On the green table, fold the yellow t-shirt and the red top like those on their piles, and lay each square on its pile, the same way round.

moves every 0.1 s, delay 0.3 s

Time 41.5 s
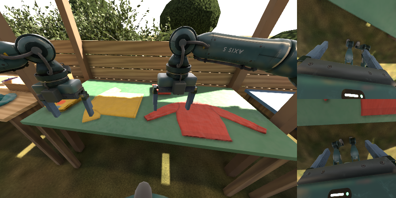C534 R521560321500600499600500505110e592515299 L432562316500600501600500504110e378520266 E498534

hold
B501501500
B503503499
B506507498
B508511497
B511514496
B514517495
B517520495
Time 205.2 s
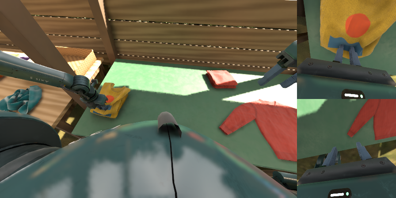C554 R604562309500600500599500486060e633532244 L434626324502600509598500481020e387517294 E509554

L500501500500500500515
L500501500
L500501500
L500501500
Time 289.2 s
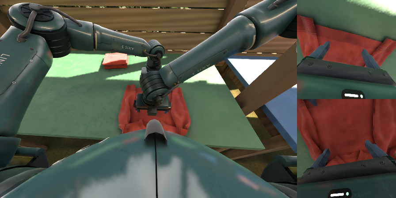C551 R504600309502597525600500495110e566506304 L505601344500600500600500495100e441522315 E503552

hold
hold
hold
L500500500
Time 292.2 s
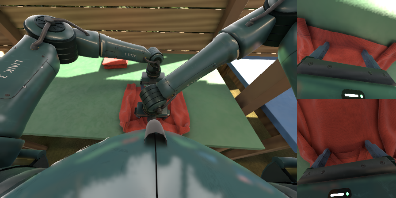C551 R504607306501597525600500495110e563510306 L505607348500600502600500495100e442526316 E503552

L500502509
L500501509502500500500
L500501510
L501501511502500499500
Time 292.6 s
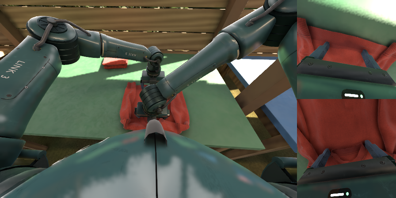C551 R504607306501597525600500495110e563510306 L505607352500600504600500495100e443527316 E503552

L501501511502500499500
L501501512502500500500
L501501512502500500500
L500501512503500500500
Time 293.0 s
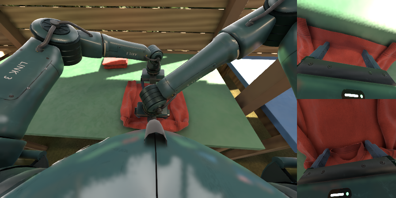C551 R504607306501597525600500495110e563510306 L505607356501600507600499494100e444527316 E503552

L500501511503500500500
L501501511502500500500
L501501512502500499500
L501501512502500499500
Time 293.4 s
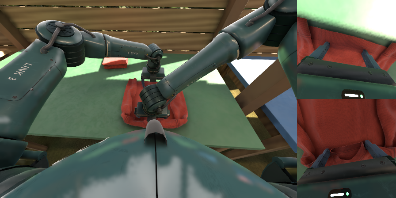C551 R504607306501597525600500495110e563510306 L505607361501599510600500495100e446528316 E503552

L500500511502500500500
L501500510502500500500
L501500510502500500500
L501500510502500500500
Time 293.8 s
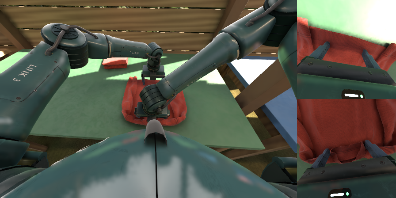C551 R504607306501597525600500495110e563510306 L505606365501599512600500495100e448530316 E503552

L500501510502500500500
L500500509502500499500
L501500508502500499500
L501500508502500500500
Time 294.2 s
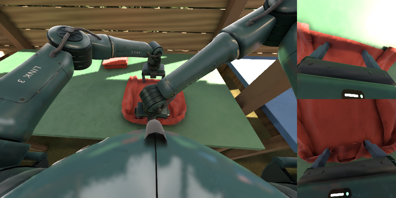C551 R504607306501597525600500495110e563510306 L506606370501599515600500495100e450531316 E503552

L501500508
L500501507501500500500
L500501506
L500500506502500500500
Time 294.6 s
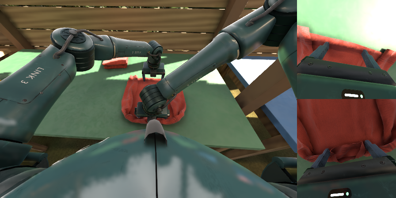C551 R504607306501597525600500495110e563510306 L506606373501598517600500495100e452532316 E503552

L501501506
L501501506
L501501504
L500501502
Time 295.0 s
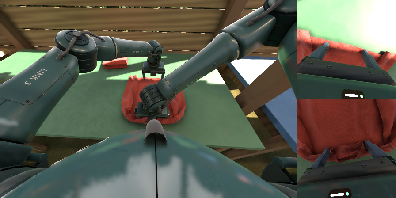C551 R504607306501597525600500495110e563510306 L506606376501598519600500495100e453533315 E503552

L500500501501500500500
hold
hold
hold
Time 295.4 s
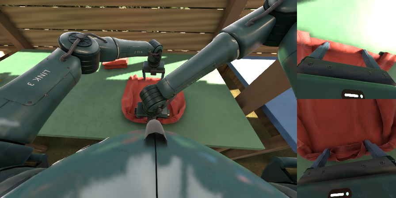C551 R504607306501597525600500495110e563510306 L506606377501598520600500495100e454534315 E503552

hold
hold
hold
hold
hold
hold
L500501500
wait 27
L500502501
L500503501
hold
hold
L500504501
hold
hold
hold
hold
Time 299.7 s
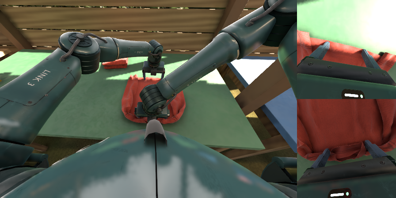C551 R504607306501597525600500495110e563510306 L506606377501598520600500495100e454534316 E503552

R500500499498500500500
R500499498497500500500
R500499498496500500500
R500500498496500501500
R500500497496500501500
R499499497496500500500
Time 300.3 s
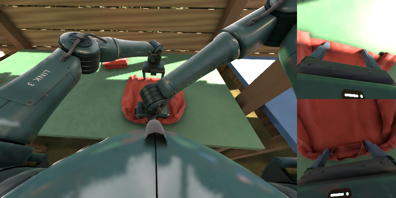C551 R504606305501598521600500495110e564510306 L506606377501598520600500495100e454534316 E503552

R499499497495500500500
R500499496495500500500
R500499495494500500500
R499499494494500501500
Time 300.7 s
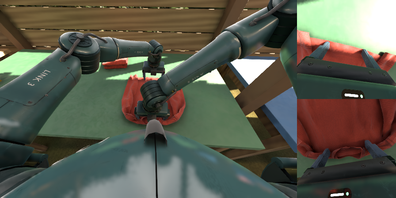C551 R503606304501599515600500495110e566511306 L506606377501598520600500495100e454534315 E503552

R499500493494500501500
R500500492493500500500
R500500493493500500500
R500500492493500500500
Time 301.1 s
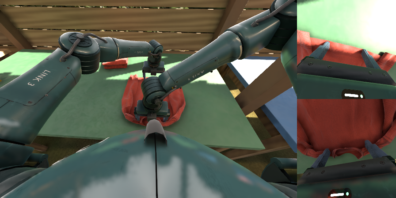C551 R503606301500600506600500495110e568513307 L506606377501598520600500495100e454534316 E503552

R500500491493500500500
R499500490493500501500
R499500490493500501500
R500500491494500500500
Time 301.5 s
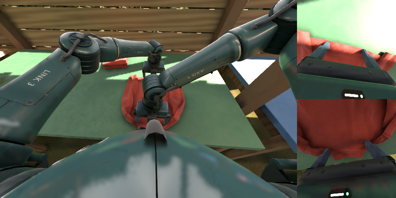C551 R503605297500600496600500495110e569515307 L506606377501598520600500495100e454534315 E503552

R500500491494500500500
R499499491495500500500
R499499491495500500500e500500500
R500499491495500500500
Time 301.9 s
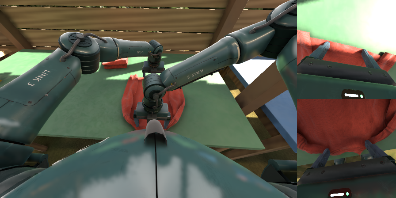C551 R503605293499599486600500495110e571518308 L506606377501598520600500495100e454534315 E503552

R500498492496500501500
R500498492496500501500
R499499492496500500500
R499499493497500500500
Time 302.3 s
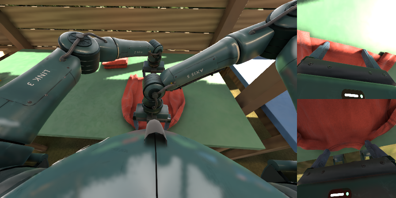C551 R503604289499598479600500495110e571518308 L506606377501598520600500495100e454534315 E503552

hold
R501500499499500500500
hold
hold
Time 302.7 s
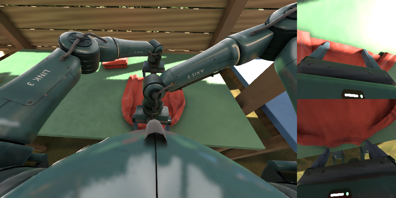C551 R502603286498597475600500495110e571519308 L506606377501598520600500495100e454534315 E503552

R500491501501500500500 L499500500
R500481502502500500500 L499496500
R500477502503500500500 L499493500
R501478502503500500500 L500491500
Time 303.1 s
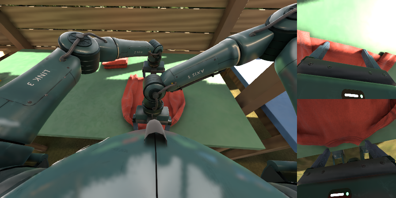C551 R503602286499597475600500495110e572518307 L506606377501598520600500495100e454533315 E503552

R501480503503500499500 L500490500
R502481504502500499496 L499490501
R505480505502500500500 L498490501
R509480507502500500495e513487492 L499490500
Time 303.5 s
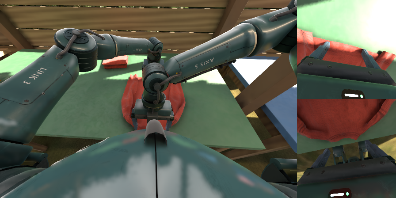C551 R503592287499598480600500495110e573512305 L506602377501598520600500495100e453531315 E503552

R515480510502500500500e518487490 L499490500
R520479514502500500496e524490488 L498491500500500500497
R526479517502500500500e528493485 L497491500499500500500
R530479519503500499496 L496491501
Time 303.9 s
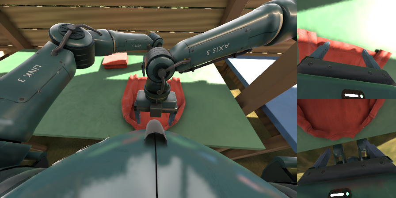C551 R507584290499599483600500495103e579507302 L505598377501598520600500495100e452529315 E503552

R532481522503500499500 L494490501
R532483525503500500495 L492490501499500500495
R529488527503500500500 L490490501
R525493528503500499500 L488491501499500500500
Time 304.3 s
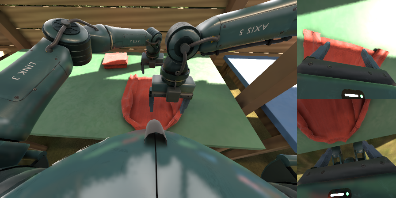C551 R519574298499599487600500495095e593504295 L503594377501598519600500495097e450527315 E503552

R520497531503500499500e509502495 L487491501
R517500534504500499496e504502498 L485491502499500500495
R515501537504500499500e502503500 L484491502
R515501539504500499500 L483492502499500500497
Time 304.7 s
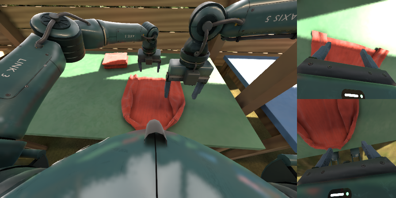C551 R530571311499600491600500495090e601506290 L498590377502598518600499495092e446524315 E503552

R513501541504500500500 L483493503499500500500
R512502542504500500496 L483494503499500500500
R511503542504500499500 L484496502
R509503540505500499500e491503508 L484497502499500501496
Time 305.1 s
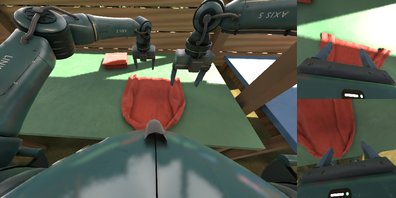C551 R537571331499600497600500495082e601508291 L490585378502599517600499494084e440522315 E503552

R506503537504500500500e489503509 L485497502
R505503535504500500500e488503509 L487498502499500500500
R503505532504500500500 L488500502
R502505529504500500500 L488501502
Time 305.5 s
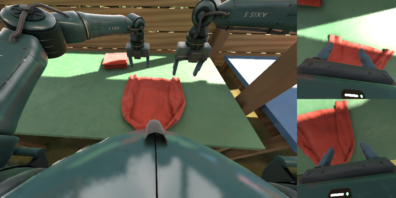C551 R541572346500600502600500495082e597511295 L484584379501599516600500494080e436521314 E503552

R502508527504500500500 L490502501
R501510525504500499500 L491502501
R501512523503500499500 L491503502
R501513521503500500500 L491503502
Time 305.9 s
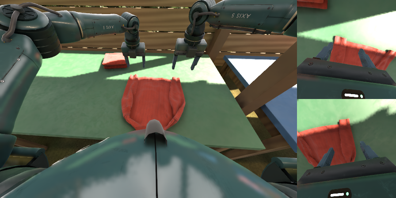C551 R542575359500600508600500495082e592513299 L479584380501599515600499494080e432521314 E503552

R501514520503500500500 L491503502
R501513519503500500500 L492503502
R501513518503500500500 L492503502
R501512516 L493503501
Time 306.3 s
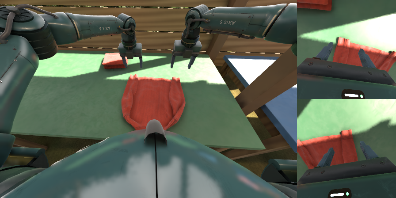C551 R542581369501599512600500495082e587518302 L475586381501599515600500494080e430522314 E503552

R501508509 L496502500
R500502503501500500500
hold
hold
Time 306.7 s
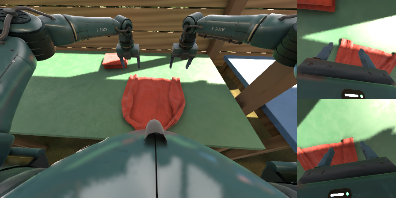C551 R542586375501599514600500495082e583521305 L473587381501599515600499494080e428523313 E503552

R501505500500500500496 L500504501500500500497
R501510500500500500494 L501508501
R501514499 L501512501
R501516499500500500497 L501514501500500500495
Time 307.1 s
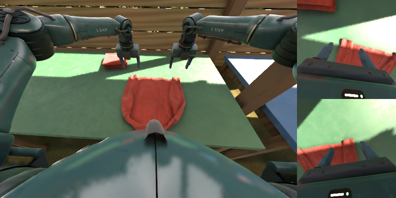C551 R543587375501599515600500495076e584522305 L473588381501599515600500494077e428523314 E503552

R501518500 L502516501
R501520500500500500497 L502518501500500500497
R501521500 L502519500
R501521499500500500497 L502518501
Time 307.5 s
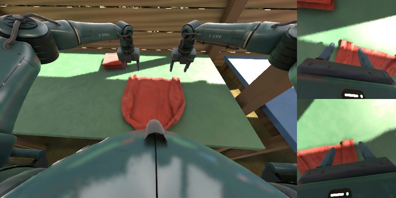C551 R543594375501599515600500495070e584525305 L473594382501599515600500494069e429526314 E503552

R501519499 L502517501
R501517500 L501515501500500501496
R501514500 L501513500
R501511500 L501510501
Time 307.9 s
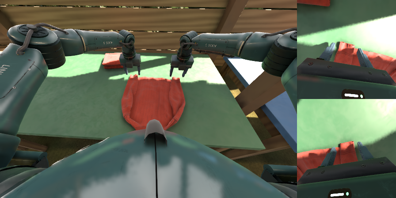C551 R543602374501599515600500495067e584530306 L474601382501599515600500494069e431531315 E503552

R501507500
R500502500 L500502500
hold
R500499500500500500488 L500500499500499500490
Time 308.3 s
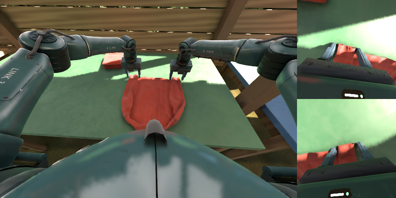C551 R544607375501599515600500495067e584532306 L474606382500599515600501494065e432533315 E503552

hold
R500500500
hold
R500500500500500500490 L500500500500500500490
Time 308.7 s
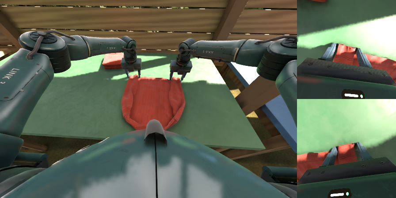C551 R544607375501599515600500495055e584532306 L474606382500599515600500495055e432533315 E503552

hold
hold
hold
hold
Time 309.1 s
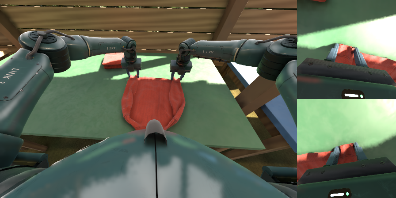C551 R544607375501599515600500495045e584532306 L474606382500599515600500495045e432533315 E503552

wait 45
R500500500500500500490 L500500501500500500490
hold
hold
L500500500500500500497
L500500500500500500490
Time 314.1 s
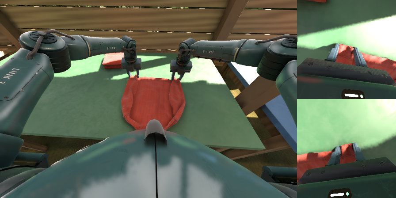C551 R544607375501599515600500495035e584532306 L474606382500599515600500495035e432533315 E503552

hold
L500500500500500500510
hold
hold
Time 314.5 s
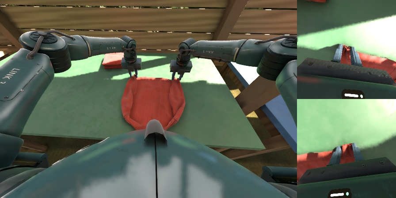C551 R544607375501599515600500495035e584532306 L474606382500599515600500495025e432533315 E503552

hold
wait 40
R500500500500500500490 L500500500500500500490
hold
hold
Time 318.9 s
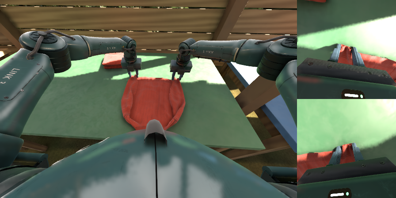C551 R544607375501599515600500495035e584532306 L474606382500599515600500495035e432533315 E503552

L500500500500500500497
L500500500500500500490
hold
L500500500500500500510
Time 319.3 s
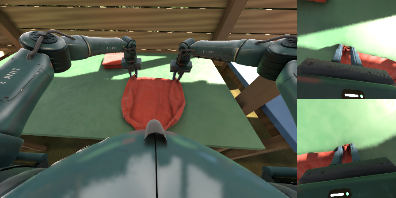C551 R544607375501599515600500495025e584532306 L474606382500599515600500495023e432533315 E503552

hold
hold
hold
hold
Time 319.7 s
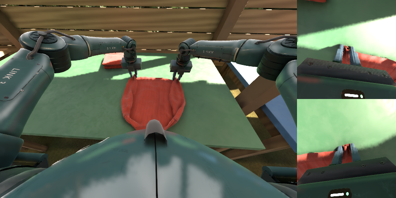C551 R544607375501599515600500495025e584532306 L474606382500599515600500495025e432533315 E503552

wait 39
R500500500500500500490 L500500500500500500490
hold
hold
hold
L500500500500500500497
hold
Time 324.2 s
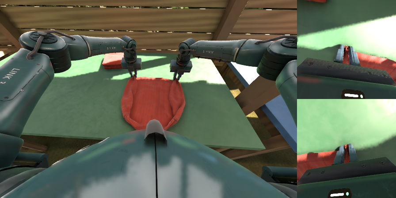C551 R544607375501599515600500495015e584532306 L474606382500599515600500495015e432533315 E503552

R500500500500500500493 L500500500500500500495
hold
hold
R500500500500500500497
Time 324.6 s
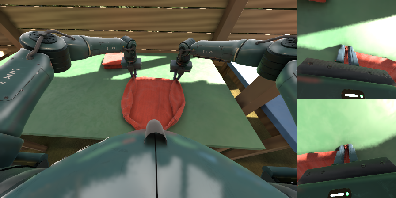C551 R544607375501599515600500495012e584532306 L474606382500599515600500495006e432533315 E503552

hold
R500500500500500500503
R500500500500500500495
hold
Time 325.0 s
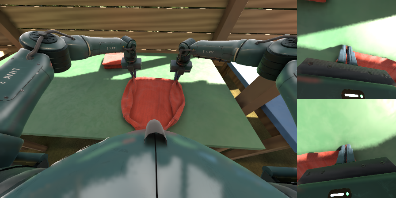C551 R544607374501599515600500495004e584532306 L474606382500599515600500495006e432533315 E503552

hold
hold
hold
hold
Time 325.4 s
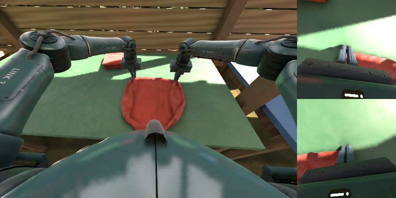C551 R544607374501599515600500495004e584532306 L474606382500599515600500495006e432533315 E503552

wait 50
R499494499500501500500 L499494498499500500500
R498487498499502500500e498490500 L499488497499499500500e497490499
R498483498498502500500 L498484496499498499500e495489499
R498485497498502500500 L497485496498498500500e496490498
R498486497498502500500 L496487496498499500500
R499488497498502500500 L496488496498499500500
